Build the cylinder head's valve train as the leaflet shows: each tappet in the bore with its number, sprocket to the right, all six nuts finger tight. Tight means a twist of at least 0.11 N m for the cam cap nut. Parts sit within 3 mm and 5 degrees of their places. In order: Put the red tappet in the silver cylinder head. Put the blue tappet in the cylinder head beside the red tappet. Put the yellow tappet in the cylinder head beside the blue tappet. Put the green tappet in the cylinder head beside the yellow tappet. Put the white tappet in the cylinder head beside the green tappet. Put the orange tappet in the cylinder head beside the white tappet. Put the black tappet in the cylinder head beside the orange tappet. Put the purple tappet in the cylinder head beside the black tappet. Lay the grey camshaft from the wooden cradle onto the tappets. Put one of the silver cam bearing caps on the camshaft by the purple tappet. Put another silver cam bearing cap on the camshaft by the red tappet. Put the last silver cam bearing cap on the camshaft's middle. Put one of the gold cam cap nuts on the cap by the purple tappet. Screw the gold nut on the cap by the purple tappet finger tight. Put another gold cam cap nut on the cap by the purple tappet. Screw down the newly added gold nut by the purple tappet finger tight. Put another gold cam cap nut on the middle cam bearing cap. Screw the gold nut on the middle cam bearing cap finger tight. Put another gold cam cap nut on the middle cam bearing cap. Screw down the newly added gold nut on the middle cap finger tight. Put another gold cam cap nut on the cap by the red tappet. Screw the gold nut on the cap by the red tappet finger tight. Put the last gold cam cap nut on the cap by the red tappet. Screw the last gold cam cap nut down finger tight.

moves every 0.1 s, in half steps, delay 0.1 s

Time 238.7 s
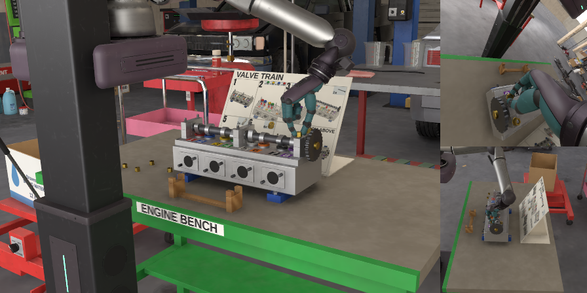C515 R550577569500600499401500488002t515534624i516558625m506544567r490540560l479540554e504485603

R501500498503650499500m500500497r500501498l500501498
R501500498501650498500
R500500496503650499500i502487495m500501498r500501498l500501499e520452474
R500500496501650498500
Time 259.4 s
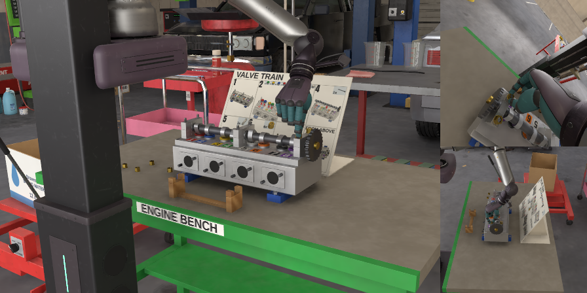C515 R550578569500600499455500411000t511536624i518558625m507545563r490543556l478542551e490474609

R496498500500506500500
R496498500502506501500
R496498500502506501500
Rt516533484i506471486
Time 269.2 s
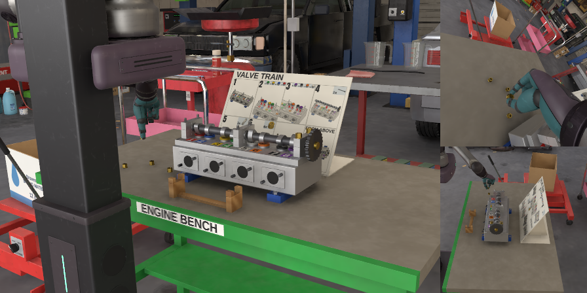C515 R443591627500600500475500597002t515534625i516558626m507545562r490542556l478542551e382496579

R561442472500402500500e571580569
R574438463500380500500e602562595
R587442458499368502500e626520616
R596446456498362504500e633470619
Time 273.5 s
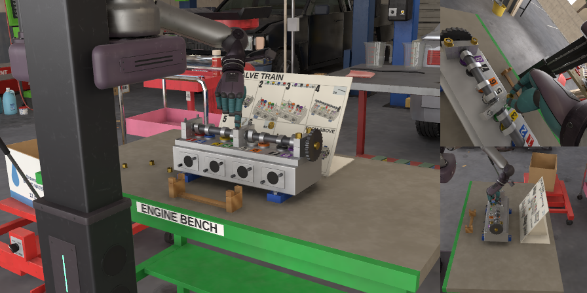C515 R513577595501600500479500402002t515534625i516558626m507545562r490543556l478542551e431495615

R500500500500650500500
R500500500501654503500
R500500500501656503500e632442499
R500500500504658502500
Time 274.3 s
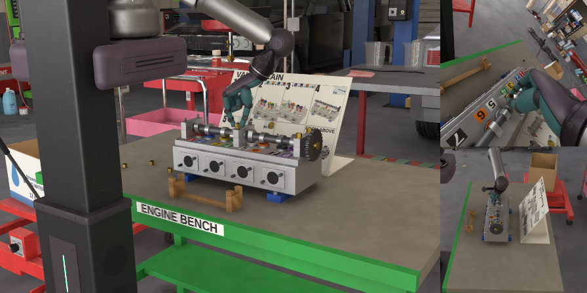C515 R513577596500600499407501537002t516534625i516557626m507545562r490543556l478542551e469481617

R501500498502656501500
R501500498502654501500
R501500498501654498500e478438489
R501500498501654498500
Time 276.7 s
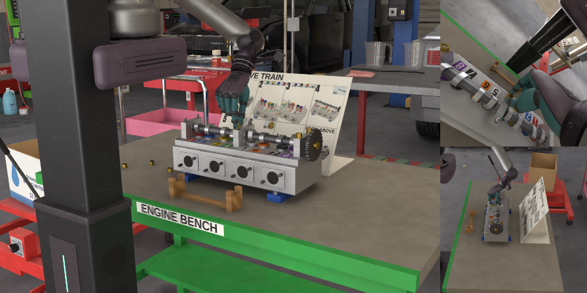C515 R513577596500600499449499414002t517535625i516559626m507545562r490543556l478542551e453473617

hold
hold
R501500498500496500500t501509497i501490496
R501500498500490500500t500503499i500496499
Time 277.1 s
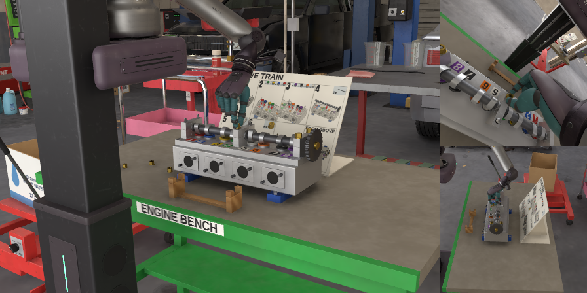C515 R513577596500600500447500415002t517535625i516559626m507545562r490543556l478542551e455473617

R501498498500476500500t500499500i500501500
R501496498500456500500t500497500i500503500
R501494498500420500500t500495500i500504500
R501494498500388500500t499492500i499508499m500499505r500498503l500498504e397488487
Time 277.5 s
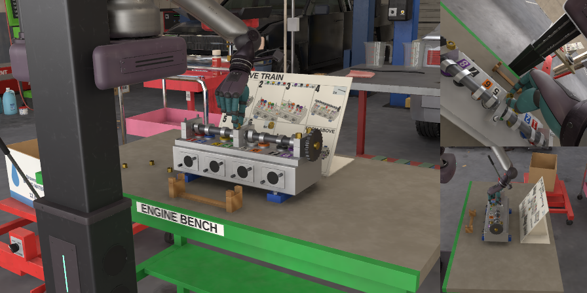C515 R513577596500600500461500408005t517533625i516562626m507545562r490543556l478542551e452472617

R499494497500364500500t499495500m500499504r500499503l500499503
R500496496500352500500i500503499m500499508r500498507l501498506
R500498496500346500500t499500500i500499500m500500504r500500504l501500503
R502498496498344499500r500500504l500500503
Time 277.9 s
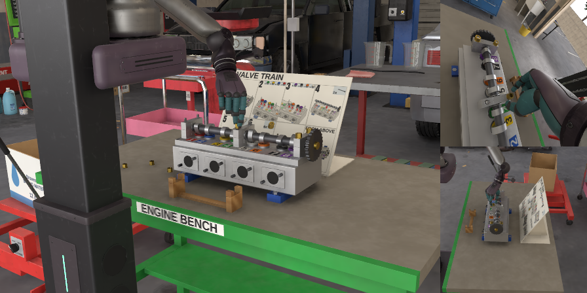C515 R513577596500600501535501406013t516527625i515568625m507543568r490541561l478540555e435469614

R500498496499344497500m499500502r500500502l500500502
R500498496499348497500r500500502
R500498496499350497500m500500502r500500502
R502496496501350498500m500500502r500500502l500500501e624440501
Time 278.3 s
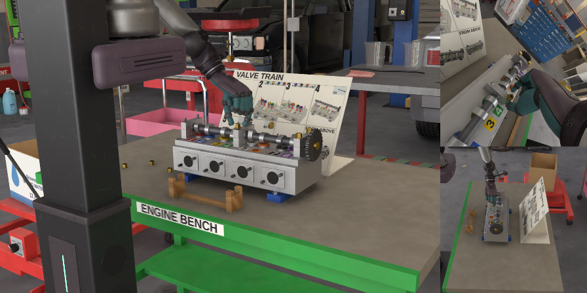C515 R513577596500600499594500467013t515527625i515567626m506543571r490541564l478540558e429459609

R500496500503348499500m500500502r500499501
R496498500504346502500m500500502r500499501
R491500500503346504500m500500502l501499501e639532517
R490502497503344504500e630552517
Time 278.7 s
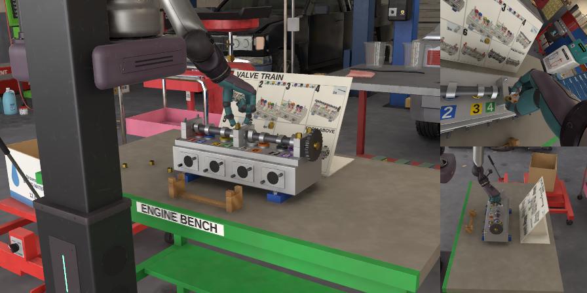C515 R514576596501600499586499551013t515527625i515567626m506543573r490540566l478540559e450452610

R491502496503344504500e613564516
R495500493503344504500e597568512
R498500490500344504500e572570511
R498498490500344504500e554568509
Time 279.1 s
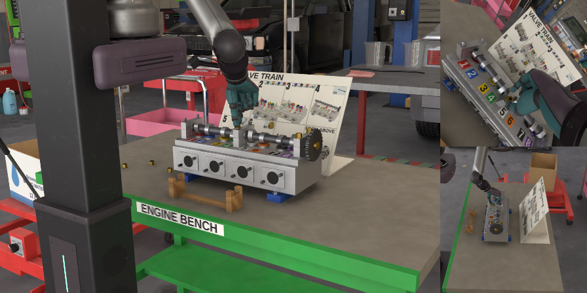C515 R513576597501600500515500599013t515527625i515567626m506543574r490540566l479539560e468461612

R500500491498344504500e533566510
R500500491499344502500e515562510
R502500492499344502500e493560514
R502500492499344502500e475556514
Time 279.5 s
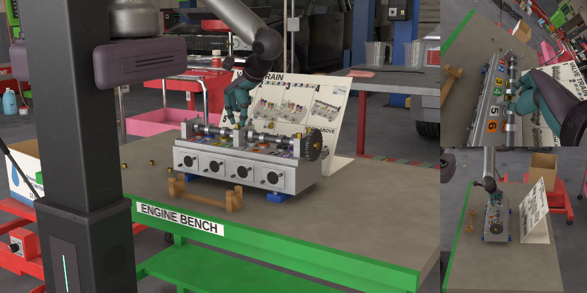C515 R512576597501600500433501574013t515527625i515567626m506543574r490540566l479539560e474471614

R503498495499344502500e456554516
R502500496499344502500
R502500496497344501500
R502502496497344501500
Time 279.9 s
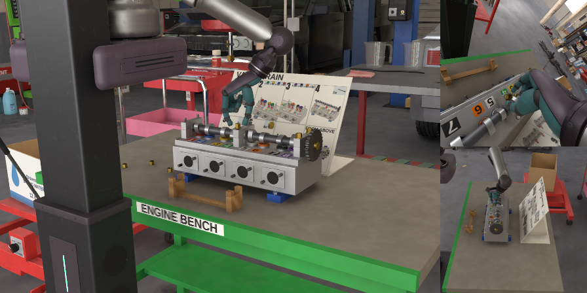C515 R513576596500600501400500494013t515527625i515567626m506543574r490540566l479539560e468479617

R502504496498344499500e387534507
R501504498500344500500
R501502498500344500500
R501502498498344499500e354516479
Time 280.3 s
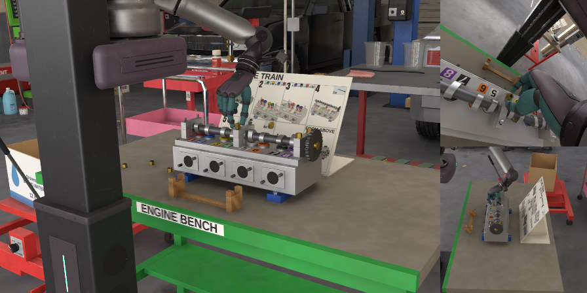C515 R513577596500600501441501419013t515527625i515567626m506543574r490540566l479539560e451484618

R502500496498346499500
R502500496499350497500e359504459
R502498496499368497500
R502498496499390497500
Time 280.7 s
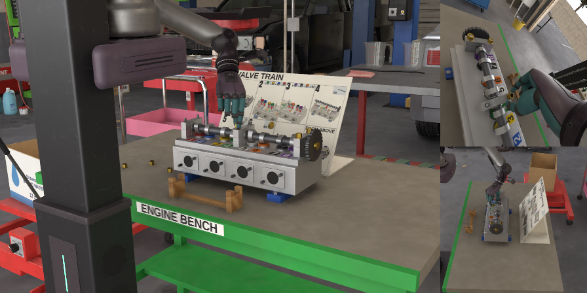C515 R513578596499600501524501403013t515527625i515567626m506543574r490540566l479539560e428485614

R502496496499426497500
R502498496499460497500
R501498498
hold
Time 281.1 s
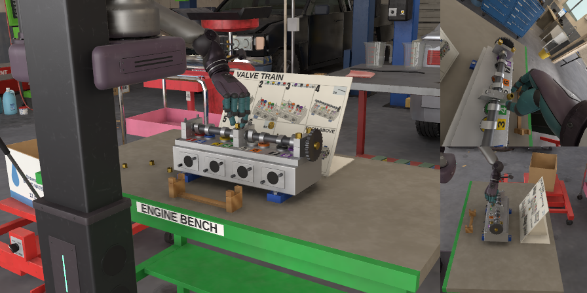C515 R513577596500600500561500421013t515527625i515567626m506543574r490540566l479539560e417483609

hold
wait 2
R502500496502502501500t500505500i500495500
R502500496502504501500t500506500i500494500
R502500496502508501500t500506500i501494500
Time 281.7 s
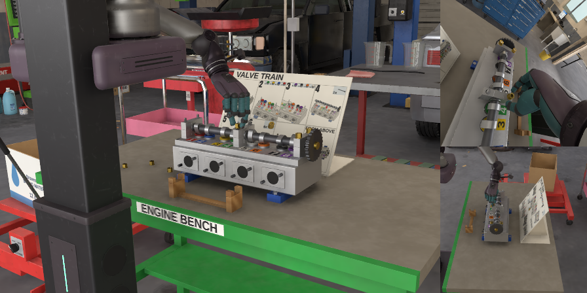C515 R513577596500600500562499421011t515528625i515566626m506543574r490540566l479539560e416483609

R499498497500512500500t500506500i501493500
R499498497500520500500t500505500i500498500
R499498497500530500500t500505499i500499499
R501500498500544500500i501493498
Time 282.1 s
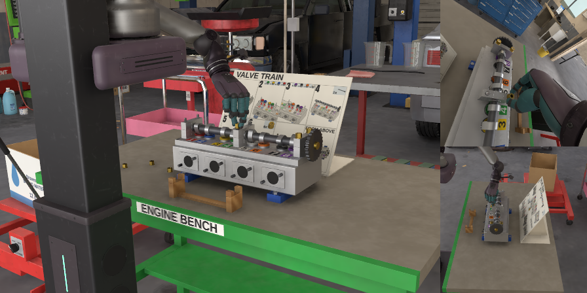C515 R513577596500600500556500417003t515534625i516561627m506543574r490540566l479539560e417483610

R501500498500560500500t500509497i502486496m500500498r500500498l500501498
R502500496500586500500t501513495i503481494m500500497r500500497l501500497
R501500498500610500500t502514495m500500497
R501500498502632501500m500500497r500500497l501500497e624510534
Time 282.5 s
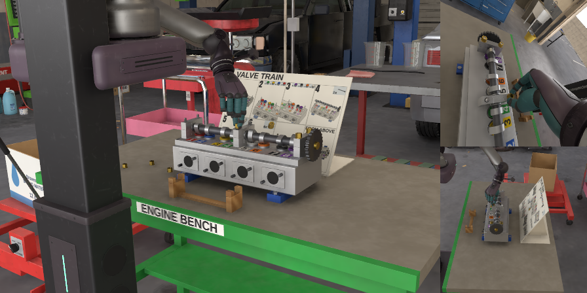C515 R513577596501600500528500404001t514536624i516559626m506543573r490540565l479539558e424486613

R501500498502642501500t503514495i502484494m500500497r500500497
R501500498502648501500m500500497l500500498
R501500498501650503500m500500497r500500497l500500498
R501498498501652503500e631478502
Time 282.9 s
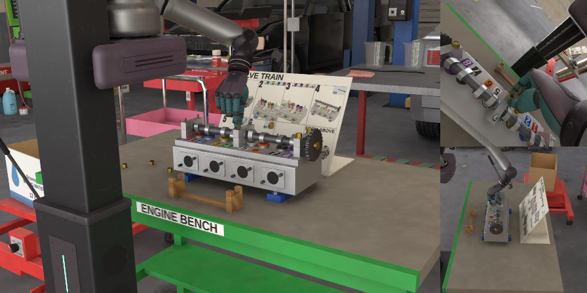C515 R513577596501600500453500412001t515535624i516559626m506543569r490540561l479539555e444486618

R501498498502652501500m500500497r500501497l500501498
R501498498502650501500
R501498498502650501500m500500497r500501498l500501498e585464486
R501500498502650501500
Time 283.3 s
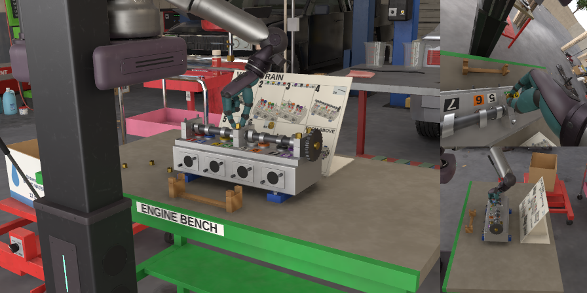C515 R513577596501600499402501479001t515535624i516559626m507544566r490541558l479540553e464482617

R501498498502650501500
R499498497502650501500m500501498r500501499l500501499e539452484
R499498497502650501500
R499498497500652500500e501448489
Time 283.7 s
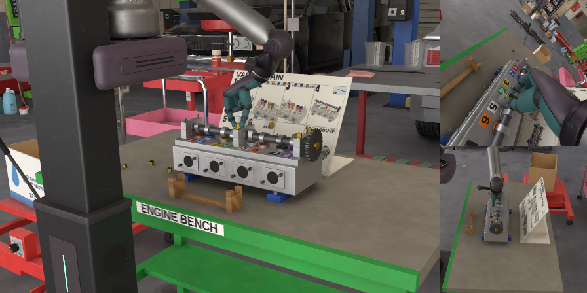C515 R513578596500600500420500560001t515534624i516558626m507544564r490541557l478541551e474475615

R499498497500652500500i503486495r499501499
R499500497501650498500
R499500497501650498500e445436493
R499498497501650498500
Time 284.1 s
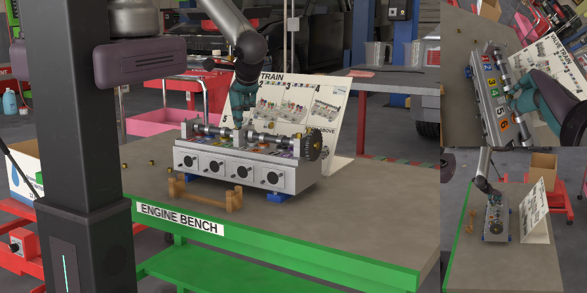C515 R513578596499600500495500600002t515534624i517557626m507545563r490542556l478542551e474466613

R499498497498650499500e401438489
R499498497498648499500
R499498497498646499500
R499498497499642497500t504516495i500488496r500501500
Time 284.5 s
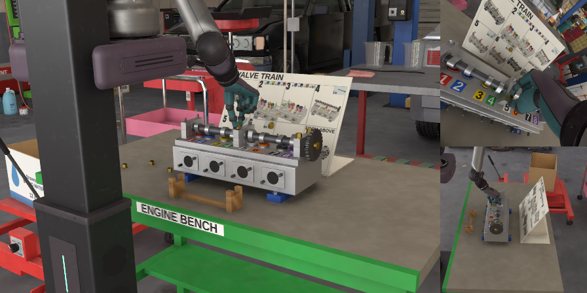C515 R513578596500600500572500570002t514533624i518557625m507545563r490542556l478542551e461455611

R497500496501640498500
R496500498500636500500
R496500500500636500500e350574497
R496500503499638502500
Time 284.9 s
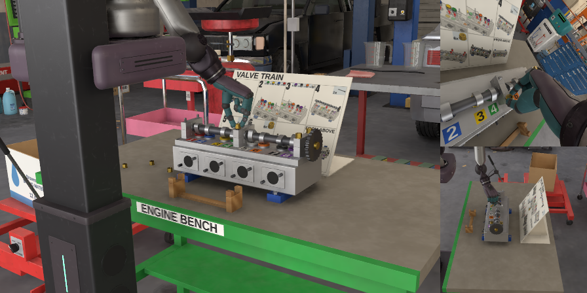C515 R513578595501600500600499496003t517533625i516556625m507545563r490543556l478542551e440453609

R496500503500644500500
R496500503498648499500
R499500502498648499500t502517494
R499500502497650501500
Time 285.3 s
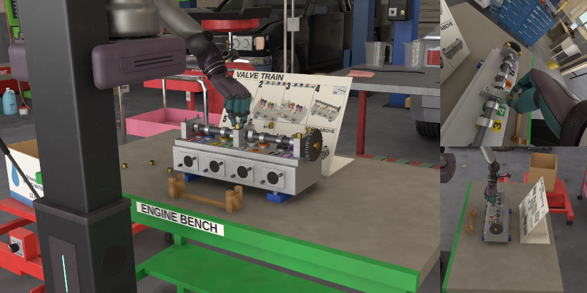C515 R513578595500600501565501424002t516534624i516558626m507545563r490543556l478542551e426468611

R502500501499648502500
R502500501499644502500t501515495i502486494
R503500499499636502500
R503498499501614503500e607508508
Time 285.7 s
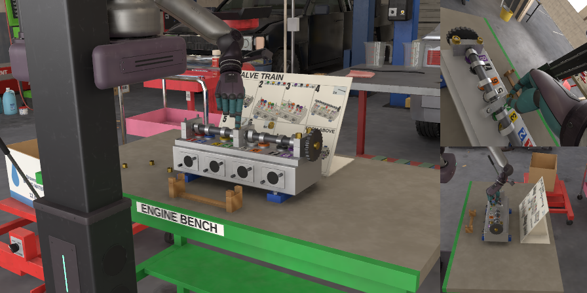C515 R513578596501600500486500401001t516535624i516559626m507545563r490543556l478542551e442474616

R501498498501588503500
R501498498501554503500
hold
hold
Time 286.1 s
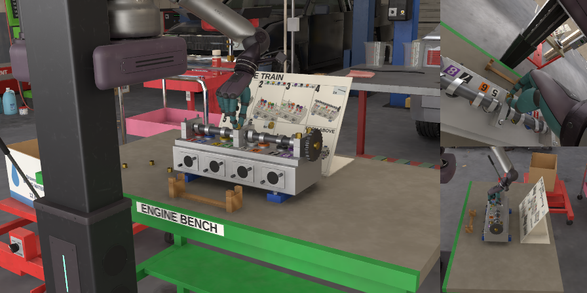C515 R513578596500600499435500424001t516535624i516559625m507545563r490543556l478542551e457475617

hold
hold
R501498498500496500500t501507498i501492498
R501498498500490500500t499500500i500499500
R501498498501476498500t500498500i500502500
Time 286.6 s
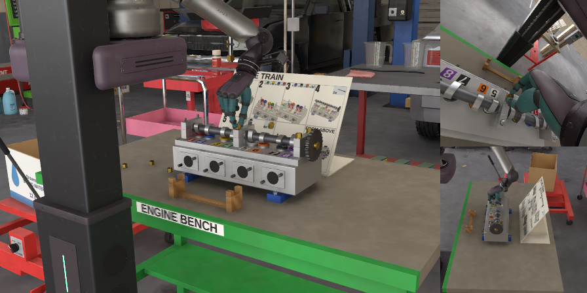C515 R513578596500600499433499426002t516535624i516559626m507545563r490543556l478542551e458475617

R499496497501456498500t500496500i500504500
R499494497500422500500t500493500i500506499m500500502r500499502l500499501
R499494497500394500500i499506499m500497504r500500504l501497503e401496493
R499496497500370500500i499504500m500499507r500499504l501498505
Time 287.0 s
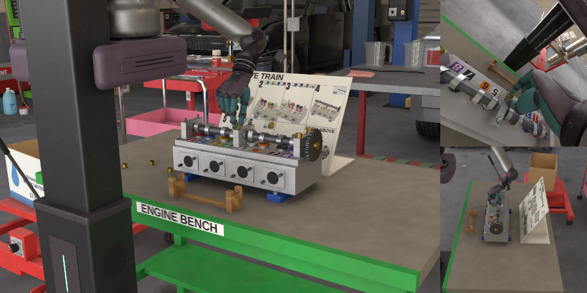C515 R513577596500600500451500413008t516531624i516563626m507545563r490543556l478541551e452474617

R500496496500358500500t499499500i499501500m500500504r500497504
R502498496500354500500m500500503r500497504l500500502
R502498496498352499500i500499500m499502504r500499504l500501503
R501498498499352497500r500501504
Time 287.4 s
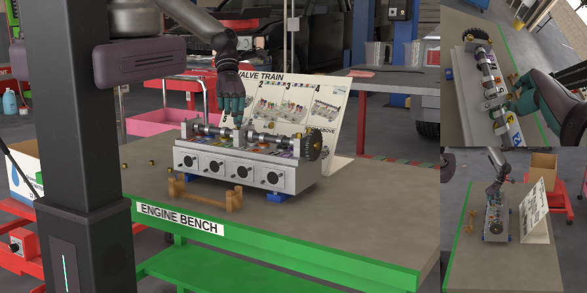C515 R513577596500600501524501403013t515527624i515567625m507543569r490540562l479539556e434472614

R499498497499350497500m500501504r500500502l500500503
R500498496501354498500m500500502r500500502
R501498494499356497500
R502496496501356498500m500500501
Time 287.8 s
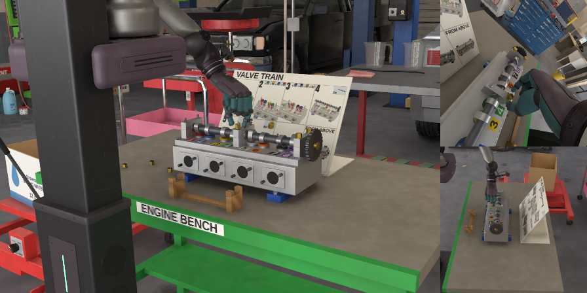C515 R513577596499600500589500453013t515527624i515567626m506544573r490540565l478539559e428461609

R500496500501352498500e658446500
R496498503502352501500
R493500501504350502500e648516508
R489500499503352504500
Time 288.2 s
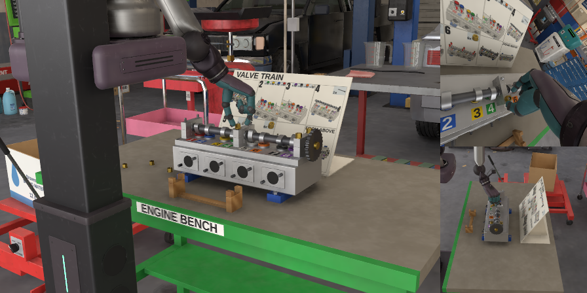C515 R514577596501600498594499534013t515527624i515567626m506544574r490540566l478539559e451450609

R491500496503352504500e619548508
R494500495502352505500e602554506
R497500492502352505500e584558506
R497500492500352504500
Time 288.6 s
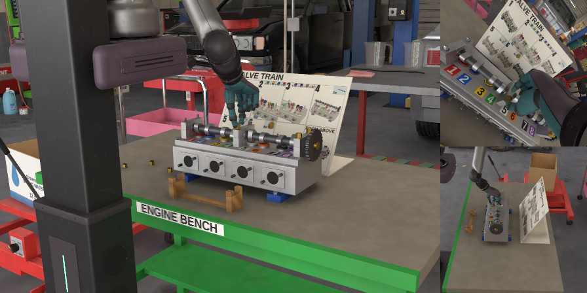C515 R513577597502600499537500593013t515527624i515567626m506544574r490540566l478539559e470456610

R500500491500352504500e540558509
R500500491501352503500e521558512
R502498492499352502500e505556513
R501498494499352502500e488552516
